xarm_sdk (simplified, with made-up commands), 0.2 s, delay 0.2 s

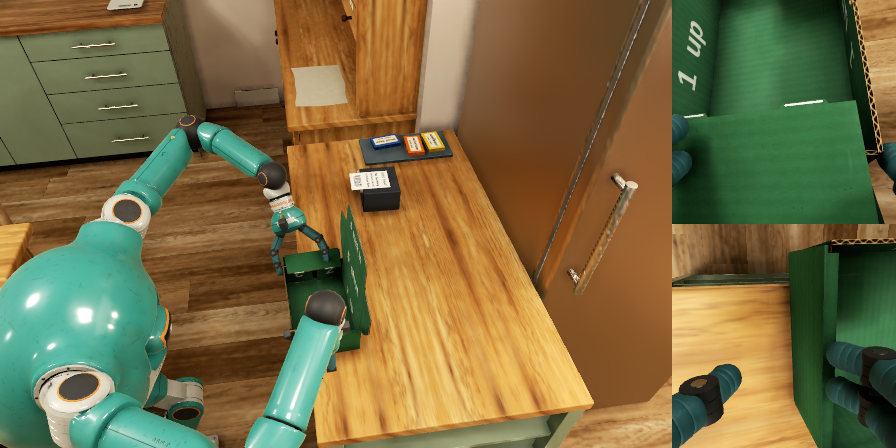R 525 -99 937, 0 27 -96, -3 96 27, 49, tips 0 -34 145, 12 33 146, -12 33 146. L 496 161 922, 21 -62 -76, -96 3 -29, 110, tips 0 64 145, 12 -63 147, -12 -63 146. Base. Camera 490 -683 1898, 8 70 -71, 99 -14 -3
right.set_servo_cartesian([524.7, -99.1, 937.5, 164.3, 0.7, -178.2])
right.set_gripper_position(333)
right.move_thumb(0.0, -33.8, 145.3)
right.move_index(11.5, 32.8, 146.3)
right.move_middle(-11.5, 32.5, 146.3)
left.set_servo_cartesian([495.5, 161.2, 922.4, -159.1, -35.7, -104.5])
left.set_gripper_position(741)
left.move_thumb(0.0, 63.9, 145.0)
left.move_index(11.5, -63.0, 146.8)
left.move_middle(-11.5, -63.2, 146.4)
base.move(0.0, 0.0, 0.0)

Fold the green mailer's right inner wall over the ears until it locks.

right.set_servo_cartesian([525.4, -99.5, 919.3, 164.3, 0.7, -178.2])
right.set_gripper_position(335)
right.move_thumb(0.0, -33.5, 145.5)
right.move_index(11.5, 32.9, 146.3)
right.move_middle(-11.5, 33.2, 146.2)
left.set_servo_cartesian([492.9, 160.6, 913.8, -162.2, -36.1, -103.0])
left.set_gripper_position(638)
left.move_index(11.5, -63.3, 146.8)
left.move_middle(-11.5, -45.2, 150.4)
base.move(0.1, 0.0, 0.0)
